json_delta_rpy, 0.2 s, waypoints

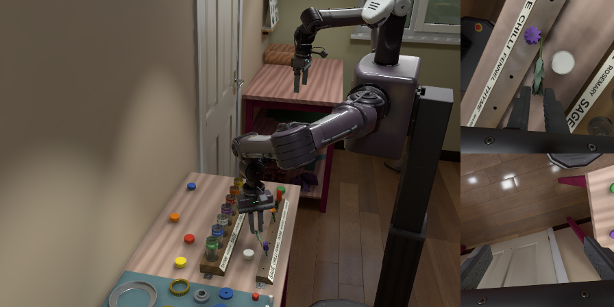R 397 -320 366, 0 0 -100, 0 100 0, 110. L 334 326 86, -13 5 -99, 82 57 -7, 15. Base. Camera -45 1392 912, 36 -82 -44, -91 -41 1

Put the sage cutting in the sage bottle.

{"right": {"position": {"x": 0.2, "y": 0.4, "z": -0.1}}, "left": {"position": {"x": 2.6, "y": -1.6, "z": 21.2}, "rotation": {"roll": -7.2, "pitch": -1.6, "yaw": 4.3}, "grip": 0.13}, "base": {"forward": 0.1, "left": 0.0, "turn_left": 0.0}}
